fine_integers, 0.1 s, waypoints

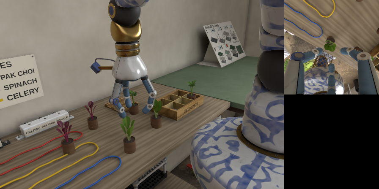R 372 154 936, 0 0 -100, 6 -100 0, 54, tips 0 -35 146, 30 18 146, -31 18 147. Base. Camera -25 502 1186, 66 -65 -37, -71 -70 -5
37178,15354,93634,31362,933,64,5449,0,-3521,14634,3043,1765,14618,-3067,1755,14660,0,0,0

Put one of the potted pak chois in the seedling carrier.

37074,16547,93487,31438,918,159,5392,0,-3529,14632,3055,1765,14612,-3078,1753,14653,0,-68,3
